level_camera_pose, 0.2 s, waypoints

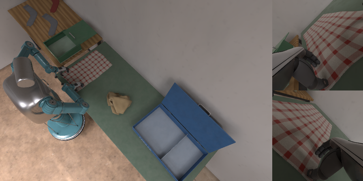R -540 1811 822, 0 100 0, 71 0 71, 50, tips 15 15 124, 21 79 126, 4 80 125. L -714 1812 999, 0 100 0, -71 0 -71, 50, tips 15 -14 124, 21 -79 125, 4 -80 125. Base. Camera 1827, 4 91 41, 100 -4 0
R365953455500600500571500571050t500500500i500500500m500500500 L321953500500600500429500429050t500500500i500500500m500500500 B500500500

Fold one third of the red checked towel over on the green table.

R365954456500600500571500571051m500501500 L321954500500600500429500429050m500501500
